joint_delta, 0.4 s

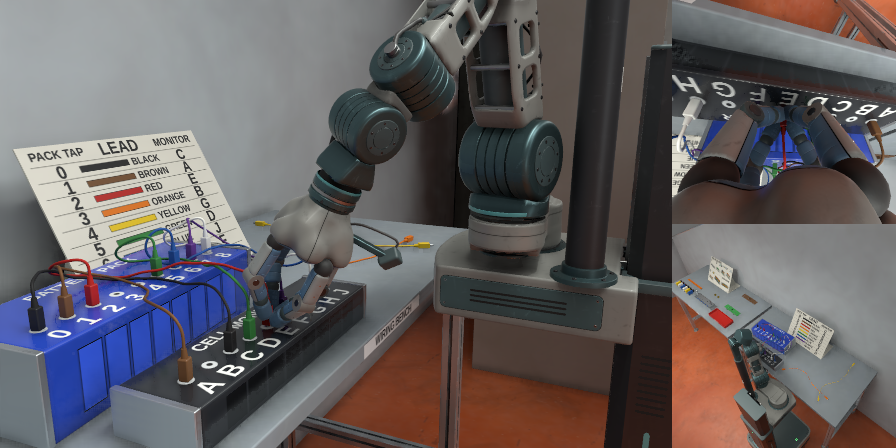R joints -94 22 7 134 24 22 1, 278 437 80, 44 10 -89, 46 83 31, 4, tips 0 -8 157, 9 0 159, 0 16 156, -18 0 156. Torso joints 593. Base. Camera -119 1043 360, 45 -87 -23, -89 -46 -1

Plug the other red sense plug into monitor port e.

R514498500488482525492496t500523485i463500471m500470480r530500480 B500500500
